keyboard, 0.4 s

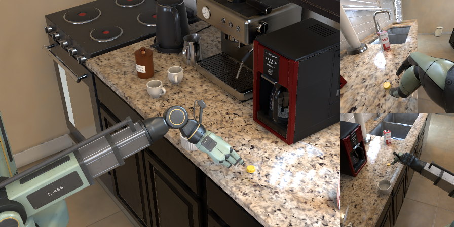R 124 1105 1379, 55 77 32, 50 0 -86, 25, tips 15 19 125, 15 74 126, 6 43 74, -10 40 66. Camera 1173, -4 56 83, 100 7 0

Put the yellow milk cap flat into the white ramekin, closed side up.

> d28 f37 w8
